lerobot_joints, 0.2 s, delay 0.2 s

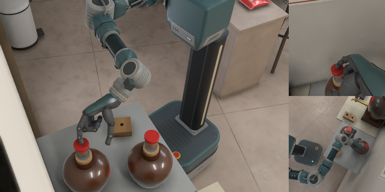R joints 98 -5 -92 72 -138 78 -43, 656 234 239, 47 51 -72, 77 -63 6, 37, tips 15 12 125, 22 85 125, 7 43 74, -10 40 66, -22 39 59. Torso joints 593. Base. Camera 918 738 1059, -44 -50 -75, -77 64 3
{"j1.pos": 97.7, "j2.pos": -5.3, "j3.pos": -91.8, "j4.pos": 72.4, "j5.pos": -138.4, "j6.pos": 78.0, "j7.pos": -42.8, "grip.pos": 39, "thumb_x.pos": 15.4, "thumb_y.pos": 12.0, "thumb_z.pos": 124.5, "index_x.pos": 21.7, "index_y.pos": 85.0, "index_z.pos": 125.1, "middle_x.pos": 6.6, "middle_y.pos": 43.2, "middle_z.pos": 73.6, "ring_x.pos": -9.6, "ring_y.pos": 40.2, "ring_z.pos": 66.3, "little_x.pos": -21.7, "little_y.pos": 39.2, "little_z.pos": 59.0, "t1.pos": 592.5, "forward.pos": 0.0, "left.pos": 0.0, "turn_left.pos": 0.0}

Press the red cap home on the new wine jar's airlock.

{"j1.pos": 96.9, "j2.pos": -5.8, "j3.pos": -92.0, "j4.pos": 70.6, "j5.pos": -137.0, "j6.pos": 77.0, "j7.pos": -43.8, "grip.pos": 37, "thumb_x.pos": 15.4, "thumb_y.pos": 10.9, "thumb_z.pos": 124.5, "index_x.pos": 10.8, "index_y.pos": 79.9, "index_z.pos": 126.0, "middle_x.pos": 6.6, "middle_y.pos": 43.6, "middle_z.pos": 73.3, "ring_x.pos": -9.6, "ring_y.pos": 40.2, "ring_z.pos": 65.8, "little_x.pos": -21.5, "little_y.pos": 39.3, "little_z.pos": 58.5, "t1.pos": 590.7, "forward.pos": 0.0, "left.pos": 0.0, "turn_left.pos": 0.0}
